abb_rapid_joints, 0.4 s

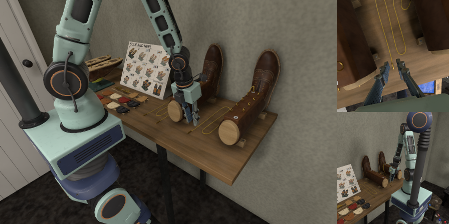R joints 30 26 0 134 30 10 -55, 382 -174 71, 21 -2 -98, -8 -100 0, 26. Torso joints 438. Base. Camera -147 -558 534, 60 59 -54, 66 -75 -8
MoveAbsJ [30.0,25.6,0.0,134.4,30.0,10.3,-54.6], vmax, fine, tool0;
g_MoveTo 26.0;
Set_torso [437.6];
Set_base [0.0,0.0,0.0];

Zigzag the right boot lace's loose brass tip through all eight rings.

MoveAbsJ [33.5,28.8,3.8,134.4,31.2,6.7,-56.6], vmax, fine, tool0;
Set_base [-0.1,0.0,0.0];
